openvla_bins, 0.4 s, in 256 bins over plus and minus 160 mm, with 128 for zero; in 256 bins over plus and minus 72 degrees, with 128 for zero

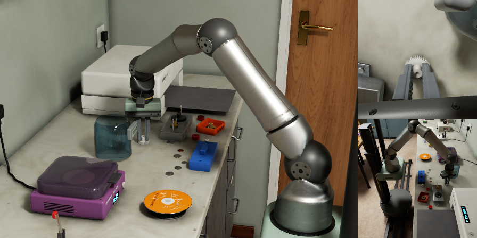R -112 54 1867, 0 93 37, -100 3 -8, 13. Camera 752, 1 -93 -36

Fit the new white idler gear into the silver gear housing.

142 95 127 128 63 103 0
